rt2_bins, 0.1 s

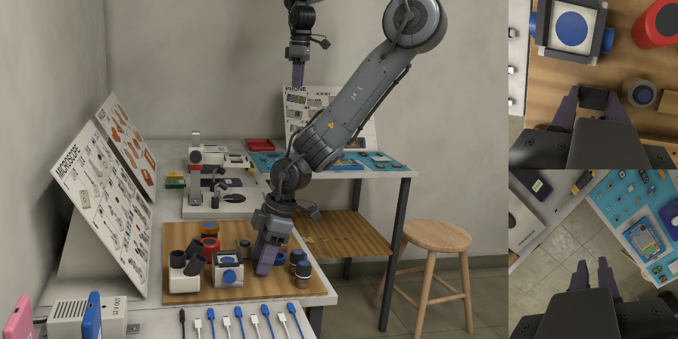R 300 -300 335, 0 0 -100, 0 -100 0, 17. L 189 359 25, 22 13 -97, 51 -86 0, 43. Base. Camera -65 1187 515, 30 -90 -31, -94 -33 5

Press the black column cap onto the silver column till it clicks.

0 128 128 128 128 128 128 208 128 128 128 128 128 128 255 128 128 128
